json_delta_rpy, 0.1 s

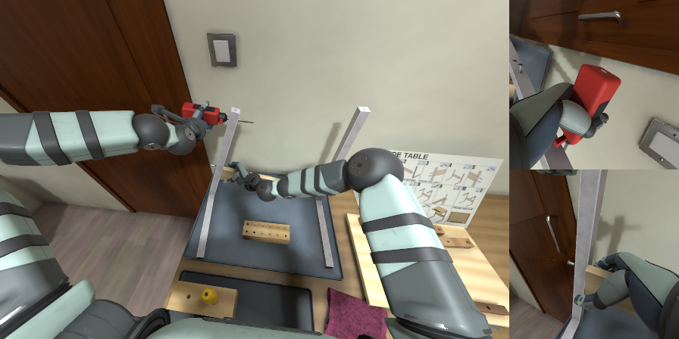R 548 163 197, 4 88 -47, 99 3 15, 50, tips 13 8 105, 17 71 105, 3 71 106, -11 71 102. L 631 205 428, 91 -25 34, -40 -24 89, 9, tips 18 -27 101, 18 -51 104, 4 -45 101, -9 -53 101. Base. Head 6 48. Camera 134 9 699, 67 6 -74, 10 -100 0

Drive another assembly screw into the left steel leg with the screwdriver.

{"right": {"position": {"x": 2.1, "y": -1.0, "z": -1.2}, "rotation": {"roll": -1.0, "pitch": -0.1, "yaw": 0.0}, "grip": 0.51, "thumb": {"thumb_x": 0.0, "thumb_y": 2.0, "thumb_z": 0.0}, "index": {"index_x": 0.0, "index_y": -2.0, "index_z": 0.0}, "middle": {"middle_x": 0.0, "middle_y": -1.0, "middle_z": 0.0}, "ring": {"ring_x": 0.0, "ring_y": -2.0, "ring_z": 0.0}}, "left": {"position": {"x": -1.4, "y": -0.2, "z": 0.3}, "grip": 0.00}}
